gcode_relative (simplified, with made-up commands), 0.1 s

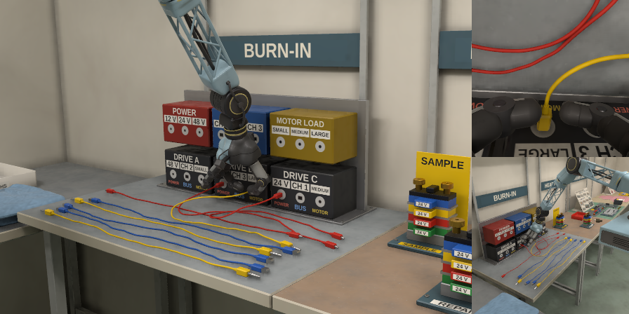R 910 -23 903, 29 16 -94, -25 97 8, 16, tips 0 -20 158, 30 120 161, 0 19 160, -30 120 161. Camera -128 -1266 1330, 62 76 -20, 77 -63 -3

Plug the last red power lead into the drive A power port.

G91 G1 X-8.2 Y12.8 Z8.6 A0.0 B-0.2 C2.8 S20.6
M100 (thumb) 0.0 0.9 -0.6
